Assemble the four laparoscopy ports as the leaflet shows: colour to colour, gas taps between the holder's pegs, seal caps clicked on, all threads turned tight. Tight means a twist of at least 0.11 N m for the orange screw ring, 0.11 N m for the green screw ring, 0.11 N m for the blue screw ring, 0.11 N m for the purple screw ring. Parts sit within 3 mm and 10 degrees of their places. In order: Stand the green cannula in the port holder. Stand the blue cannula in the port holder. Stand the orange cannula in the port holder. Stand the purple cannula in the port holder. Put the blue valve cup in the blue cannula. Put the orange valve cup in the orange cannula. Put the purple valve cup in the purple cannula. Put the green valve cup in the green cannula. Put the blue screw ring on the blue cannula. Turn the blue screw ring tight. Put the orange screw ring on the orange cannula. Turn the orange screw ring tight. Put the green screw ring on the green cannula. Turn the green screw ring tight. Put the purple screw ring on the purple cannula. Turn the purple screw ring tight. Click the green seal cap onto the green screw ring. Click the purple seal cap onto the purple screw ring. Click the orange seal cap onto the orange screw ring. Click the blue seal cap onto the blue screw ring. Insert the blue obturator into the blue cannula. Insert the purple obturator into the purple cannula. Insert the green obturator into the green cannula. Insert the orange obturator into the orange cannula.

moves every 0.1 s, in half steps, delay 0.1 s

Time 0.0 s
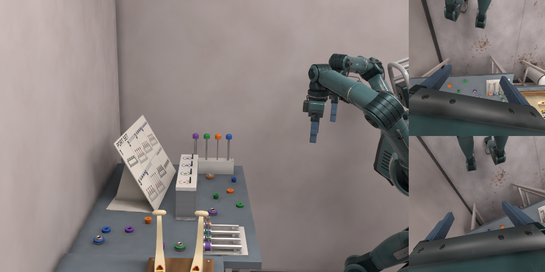C517 R628612678499600500472500404110e679571732 L594614614500600499471499404110e623572546

hold
R500496500 L500496500
R500482500e500482500 L500482500e500482500
R500466500e500464500 L500466500e500464500
R500454500e500454500 L500452500e500454500
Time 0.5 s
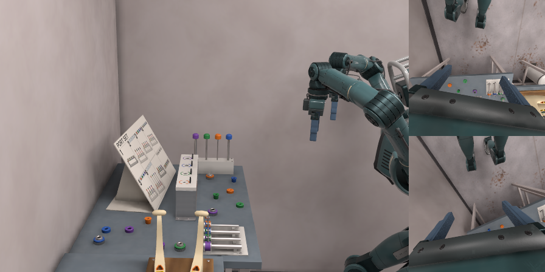C517 R628609678499600500472500404110e679570732 L594611614500600499471499404110e623571546

R500448500e499456497 L500448500e501456503
R500452500e499458497 L500452500e501458503
R500458500e500458500 L500458500e500458500
R500458500e500458500 L500458500e500458500
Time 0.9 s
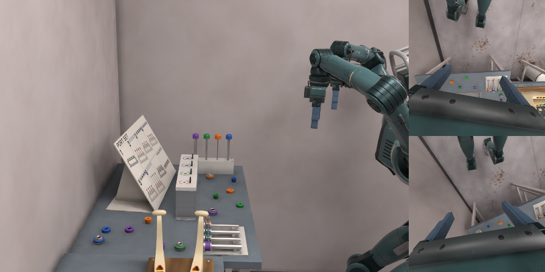C517 R628599678499600500472500404110e679561732 L594600614500600499471499404110e623562546

R500460500e500460500 L500460500e500460500
R500462500e500460500 L500464500e500460500
R500472500e499462504 L500474500e497462497
Re499478504 L500486500
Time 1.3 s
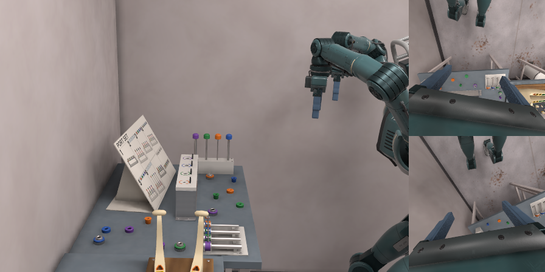C517 R628590678499600500472500404110e679552732 L594592614500600499471499404110e623553546

hold
hold
hold
hold
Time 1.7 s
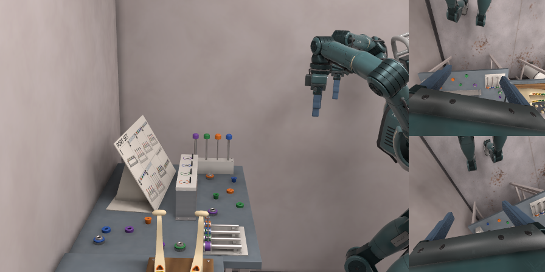C517 R628590678499600500472500404110e679549732 L594591614500600499471499404110e623550546

R490500504500500500460 L498508493499500497460
R475500509500500500460 L498518484498498495460
R449502521500500500460 L494538465496498488460
R424504530500500500460e462508487 L491556447497496481460
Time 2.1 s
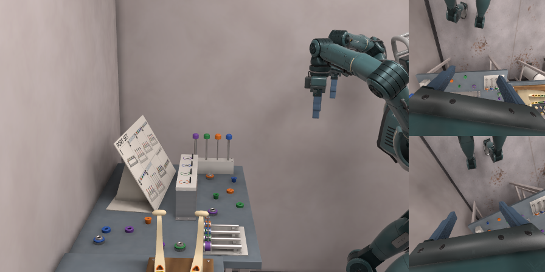C517 R625590679499600500472500404092e677550732 L594594611502600498472499404091e622551545

R400508540501500498460e450512480 L488576428494496476460
R385508545500500500466e438516473 L488588418493496474468
R377508550500500500500e427522467 L488594411492494471500
R379510549e424526459 L488594411493494469500
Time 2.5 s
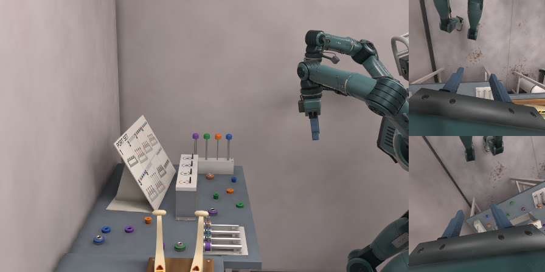C517 R603591688500600500472500404056e667552728 L592611596520598495475500403055e619561536

R392522543500500500500e430530459 L487596409491494468500
R413534534 L487596409493494469500
R448536522 L486594411493494469500
R479532509 L485594412493496469500
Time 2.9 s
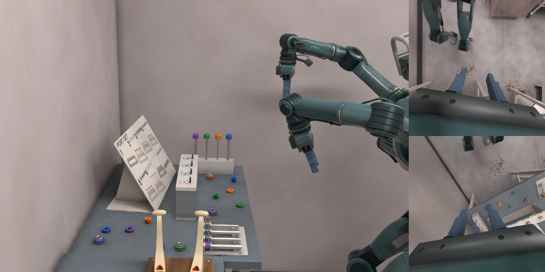C517 R582596697501600500472500404045e652559720 L590631576543590491479500402045e617574527

R495520502 L485594412495496470500
R498508499 L487590419494494472500e483562493
R500502500 L491586436494494476500e478564502
L495576459495496481500e478546513
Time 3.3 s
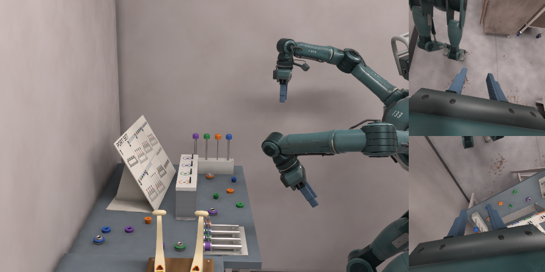C517 R581599697500600500472500404045e650561720 L587651558563577490484500401045e614587524

L497554481497498486500
L498532493
L498514499501500498500
hold
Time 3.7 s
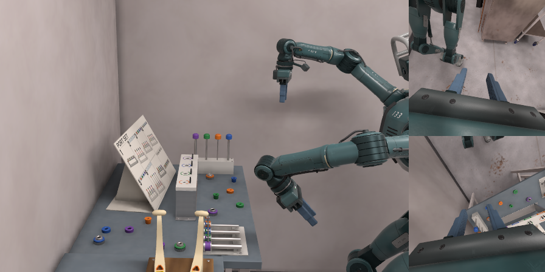C517 R581600697500600500472500404045e650561720 L587662554570571490485500401045e610594527

L499500502
hold
hold
L500500500
B505499501
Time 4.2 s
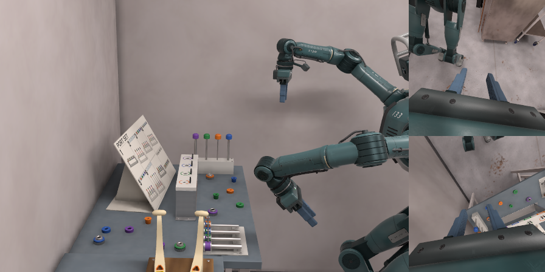C517 R581599697500600500472500404045e650561720 L587662554570571490485500401045e609594527

B514498503
B525497505
B534496508
B543495510
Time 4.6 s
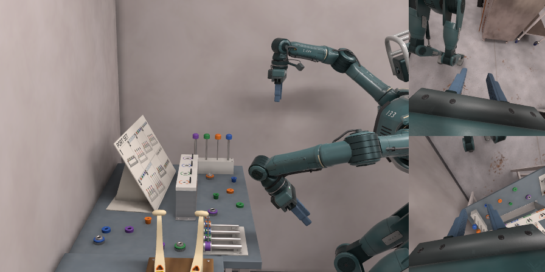C517 R573599699500600500473500404045e645561722 L581662556570571491486500401045e605594528

B551493511
B557493512
B562492513
B566492515
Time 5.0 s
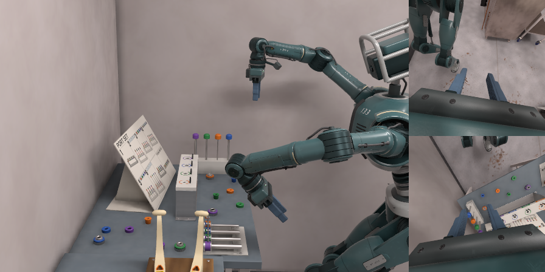C517 R550599704500600500476500403045e622561729 L563662561570571493490500401045e589594534

B568492515
B569492515
B568492515
B565492515
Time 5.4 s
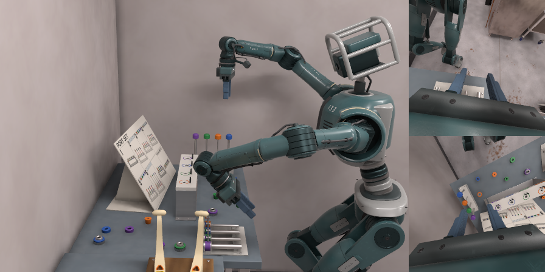C517 R520599708500600500481500402045e591561737 L538662566570571496494500400045e567594540

B560492513
B555493512
B548494510
B540495509
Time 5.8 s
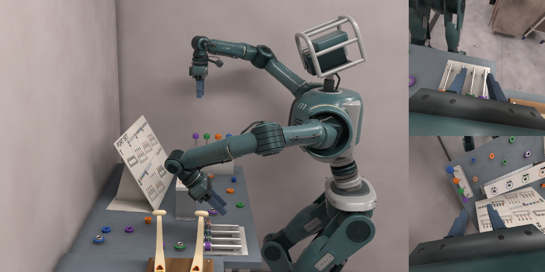C517 R493600711500600500484500401045e562561743 L517662570571571499498500400045e546594546

B531496507
B522497505
B512499503
hold
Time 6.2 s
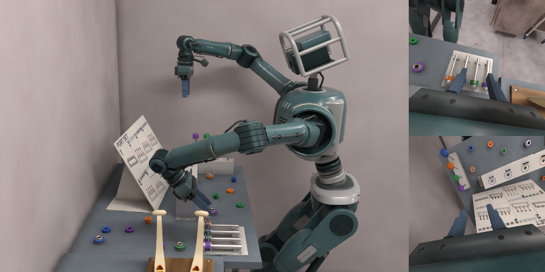C517 R480600712500600500486500401045e546561745 L507662572571571500500500400045e534594548

hold
hold
hold
hold
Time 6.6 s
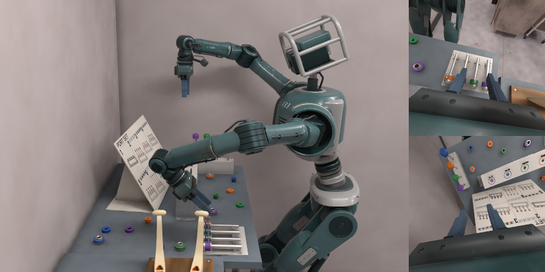C517 R480599712500600500486500401045e546561745 L507662572571571500500500400045e534594548

hold
R496496499 L500510500500500500491
R492496499 L497524501
R493500497 L496542500e489526506
R496506499 L496554500e489534506
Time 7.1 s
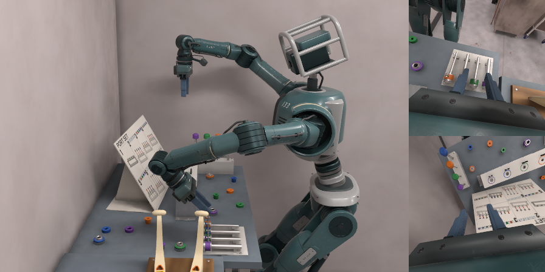C517 R479599712500600500486500401045e545561744 L507664572571571500500500400036e533595548

L497548501
L499532502
L500516500
hold
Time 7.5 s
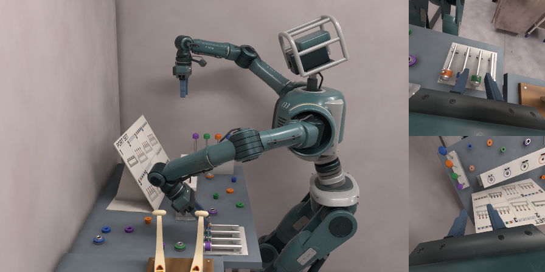C517 R479600712500600500486500401045e545562744 L506674572571571500500500400036e531601550

hold
L499500502
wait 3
L501522496
L503544493
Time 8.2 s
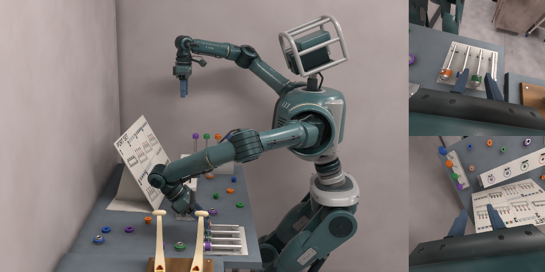C517 R479600712500600500486500401045e545562744 L506674572571571500500500400036e531601550

Re500498500 L503558493498500499500e493536506
L502558494e495538507
L504548495
L501532498
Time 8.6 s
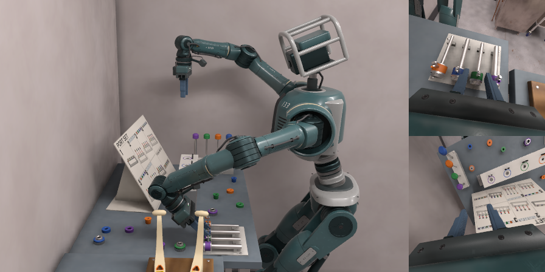C517 R479600712500600500486500401045e545561744 L507685570571570500500500400036e529607551

hold
L500504500
hold
hold
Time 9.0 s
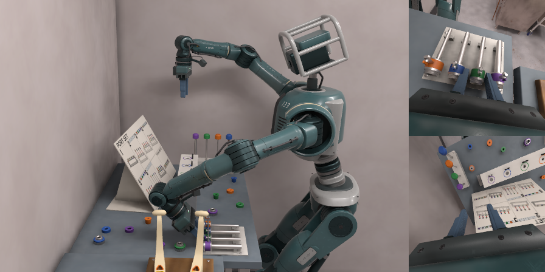C517 R479600712500600500486500401045e545561744 L507689570571571500500500400036e529610552

L500500500500500500482
hold
hold
hold
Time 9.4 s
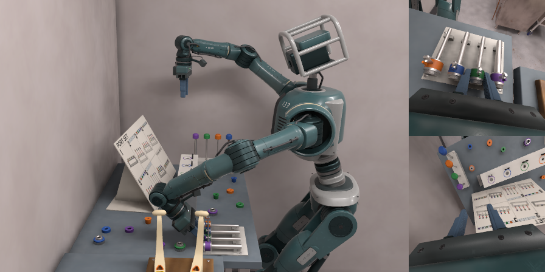C517 R479600712500600500486500401045e545561744 L507689570571571500500500400029e529610552

L500498500
L500490500
L499478502
L499456504502500507500
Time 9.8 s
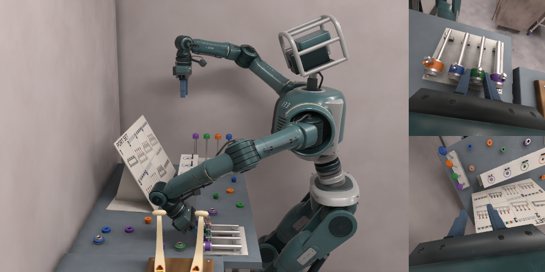C517 R479600712500600500486500401045e545561744 L507688570571571500500500400029e529609552

L496434509500498515500
L492420536500498528500
L488414564500500539500
L483412586499500545500
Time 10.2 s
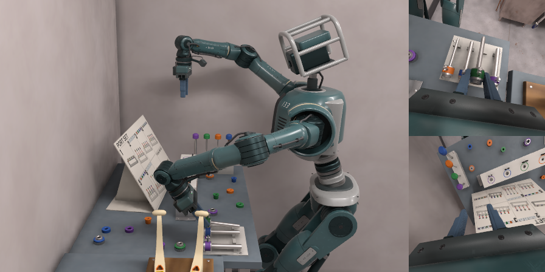C517 R479600712500600500486500401045e545561744 L506674575559581500501500400029e535602546

L481414598501500546500e516454493
L481416602501500546500
L481416602501500546500
L479416601500500548500
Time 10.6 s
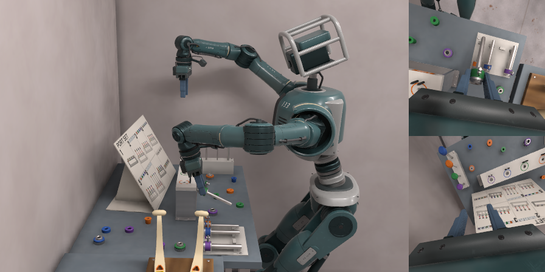C517 R479600712500600500486500401045e545561744 L501656596527596500500499400029e539593544

L479414601500500548500
L481414602500500548500e479442541
L479412601501500546500
R500500500 L479412601500500548500
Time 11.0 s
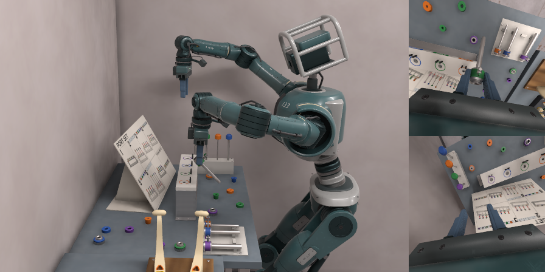C517 R479600712500600500486500401045e545562744 L496637618491600499500499400029e535583550

L481420596501500546500
L483458580501500541500
L485500559500500532500
L490524530501500520500e487490527
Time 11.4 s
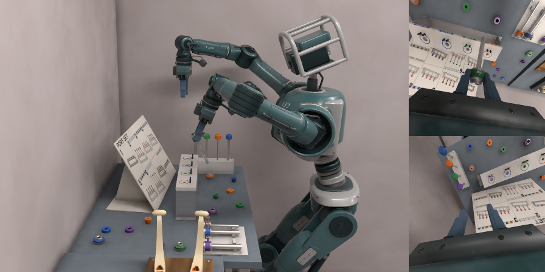C517 R479600712500600500486500401045e545562744 L492624637460592499500500400029e530571563

L496526509
L500516500
L501508498
hold
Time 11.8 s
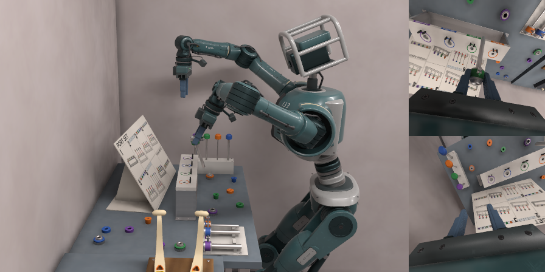C517 R479600712500600500486500401045e545562744 L491629640455589500500500400029e528570566

hold
hold
L500500500
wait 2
L495496507499500513500
L490494513499500525500
L486494520499500534500
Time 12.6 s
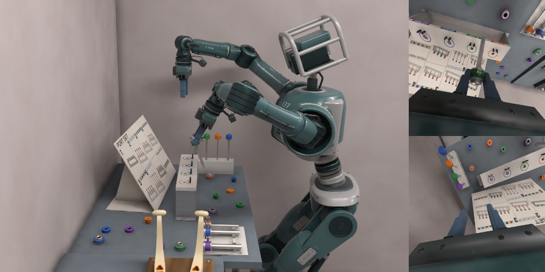C517 R479600712500600500486500401045e545562744 L491629640452588500501500400029e528570567

L481494520500500537500
L472496521501500530500
L463502522501502520500
L467524517500500511500
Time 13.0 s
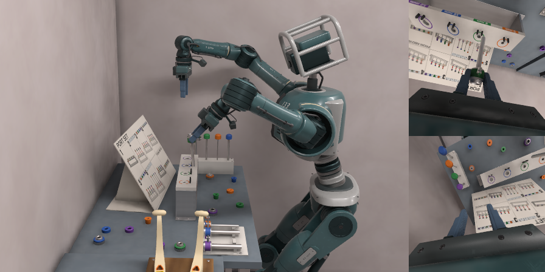C517 R479600712500600500486500401045e545562744 L487627644432574500501500400029e526568572

L479540509
L492542503
L498534499
L501526498
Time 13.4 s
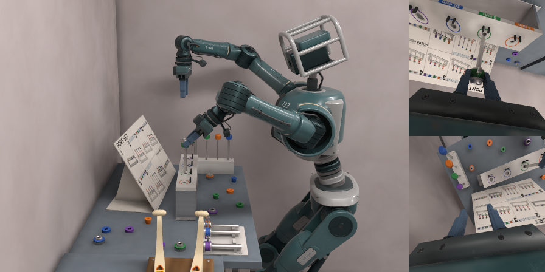C517 R479600712500600500486500401045e545562744 L482634647429570500501500400029e522572576

L500518500
L500510500
L500504500498500499500
hold
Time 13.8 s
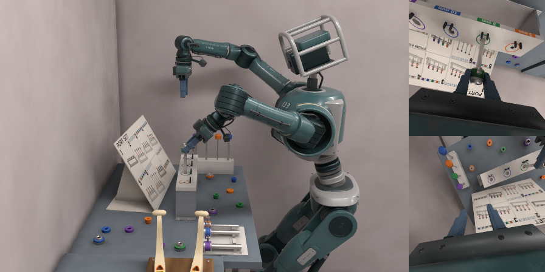C517 R479600712500600500486500401045e545562744 L482638647429570500501500400029e521574576

hold
L501514498
L501530498
L500556500e485520516
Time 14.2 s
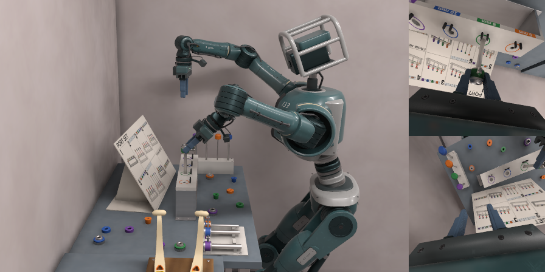C517 R479600712500600500486500401045e545562744 L482639647429571500500500400029e521575576

L500576500
L500574500
L501560498
R500500500 L501542498
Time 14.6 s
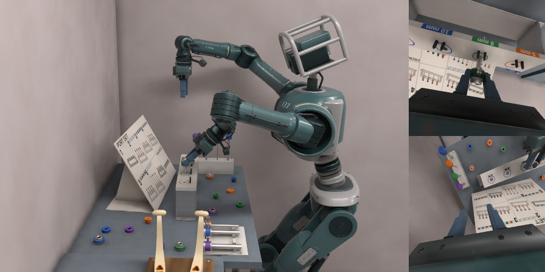C517 R479600712500600500486500401045e545562744 L482653647429571499500500400029e517581580

L499528497
L498514499
L498506499500500500513
hold
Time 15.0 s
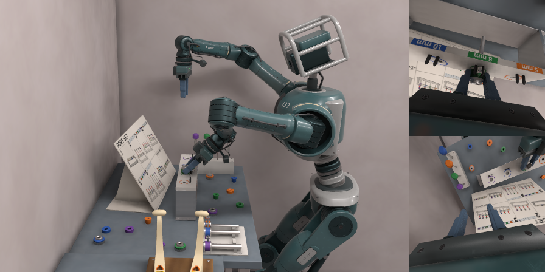C517 R479600712500600500486500401045e545562744 L482660647429570500500500400029e515585581

hold
L500500500
L500498500
L500488500
